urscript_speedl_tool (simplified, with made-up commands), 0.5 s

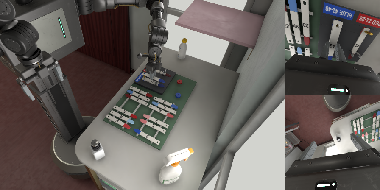R -338 548 488, 0 100 0, 63 0 78, 110. L 80 870 874, 1 100 0, 49 0 87, 20. Base. Camera 952, 2 77 64, 100 -2 0

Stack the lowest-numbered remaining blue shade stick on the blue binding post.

right: speedl(in_tool([0.000, 0.000, 0.000, 0.00, 0.00, 0.00]), a=5)
right: rq_move(0)
left: speedl(in_tool([-0.001, -0.001, 0.005, 0.00, 0.00, 0.00]), a=5)
left: rq_move(218)
set_base([0.000, 0.000, 0.000])
